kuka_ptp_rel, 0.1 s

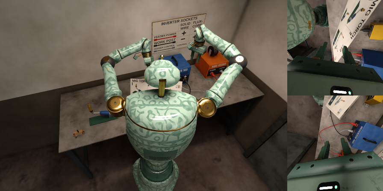R joints 134 42 -109 86 -105 124 -141, 475 -258 1287, 1 1 -100, 64 77 1, 37. L joints 110 22 -92 82 -95 120 -64, 435 63 1204, -33 -16 -93, 94 4 -34, 50. Torso joints 399. Base. Camera -536 50 2020, 67 5 -74, 4 -100 -3

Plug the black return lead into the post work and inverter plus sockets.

END
